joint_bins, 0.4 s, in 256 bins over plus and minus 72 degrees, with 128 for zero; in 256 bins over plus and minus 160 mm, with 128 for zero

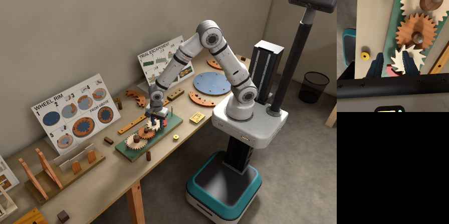R joints 39 29 117 0 34 124, 423 -294 93, 0 0 -100, 31 -95 0, 38. Torso joints 563. Base. Camera 1156 421 1113, -56 -48 -67, -66 76 0

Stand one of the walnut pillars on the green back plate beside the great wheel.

114 136 114 127 134 116 95 128 128 128 128
